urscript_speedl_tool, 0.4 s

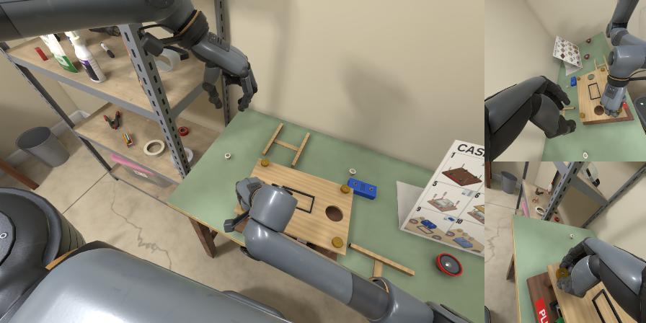R 11 566 267, 0 100 -1, -30 1 95, 15, tips 16 30 123, 25 63 124, 6 60 123, -13 42 57. L -26 296 381, 0 100 0, -100 0 0, 32, tips 17 -22 123, 26 -71 125, 6 -71 125, -13 -40 66. Base. Camera 1494, 0 80 60, 100 0 0

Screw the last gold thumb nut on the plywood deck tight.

speedl(in_tool([0.002, -0.004, -0.002, 0.00, 0.01, 1.97]), a=5) # right
rq_move(255) # right
set_thumb([0.000, 0.000, 0.000]) # right
set_index([0.000, 0.000, 0.000]) # right
set_middle([0.000, 0.000, 0.000]) # right
set_ring([0.000, 0.000, 0.000]) # right
speedl(in_tool([0.000, 0.000, 0.000, 0.00, 0.00, 0.00]), a=5) # left
rq_move(169) # left
set_thumb([0.000, 0.000, 0.000]) # left
set_index([0.000, 0.000, 0.000]) # left
set_middle([0.000, 0.000, 0.000]) # left
set_ring([0.000, 0.000, 0.000]) # left
set_base([0.000, 0.000, 0.000])
